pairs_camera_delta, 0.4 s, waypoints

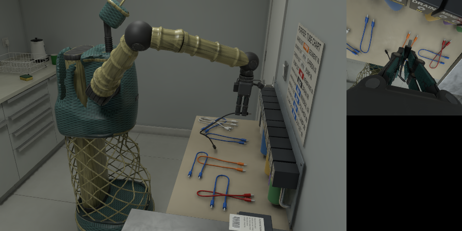R 314 -21 1436, -5 91 42, -20 40 -89, 13. Base. Camera 1688, 0 -91 -41

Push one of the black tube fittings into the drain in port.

position x=+46 y=+43 z=+1 rotation rx=-0.2 ry=+0.1 rz=-0.3 grip=-12 | base forward=+0 left=+0 turn_left=+0.0
